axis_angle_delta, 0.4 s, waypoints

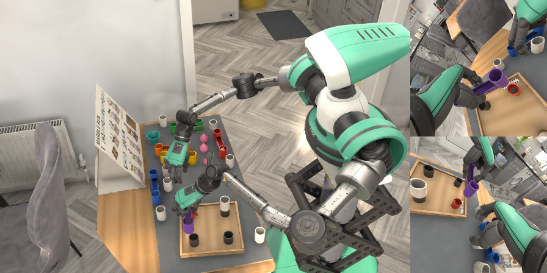R 576 -110 852, 1 0 -100, 56 83 0, 46, tips 15 17 124, 24 77 125, 7 78 125, -10 40 66, -21 39 60. L 580 68 856, 1 0 -100, -99 11 -1, 20, tips 15 -28 124, 23 -63 126, 6 -63 125, -10 -42 56, -22 -42 51. Base. Camera 647 967 1942, -12 -76 -64, -98 19 -4

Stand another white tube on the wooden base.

right position: 5.1 -4.8 -1.9; rotation: 0.01 0.02 1.00 13.3; gripper: 4.6; thumb: 0.0 0.0 0.0; index: 0.0 0.1 0.0; middle: 0.0 0.0 0.0; ring: 0.0 0.0 0.0; little: -0.1 0.0 0.0
left position: -1.4 -0.7 -1.5; rotation: 0.05 0.71 -0.71 0.5; gripper: 0.5; thumb: 0.2 -2.4 -0.8; index: -0.2 1.3 -0.4; middle: -0.1 1.3 -0.5; ring: 0.0 0.0 0.0; little: 0.0 0.0 0.0
base: 0.0 0.0 0.0
